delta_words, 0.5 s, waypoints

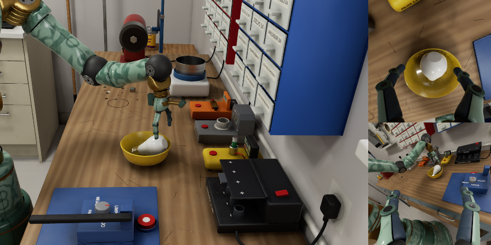R -386 315 643, 72 28 63, 55 32 -77, 83, tips 0 -50 96, 0 49 97. L -29 479 895, 9 100 -3, -38 1 -92, 70, tips 0 41 96, 0 -40 97. Camera 585, 3 45 89, 100 -6 0

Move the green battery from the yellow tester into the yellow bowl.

R right 0 L right 111 up 18 away 13 tipnear 10 ccw 6 tipright 29 close 1t500500500i500500500
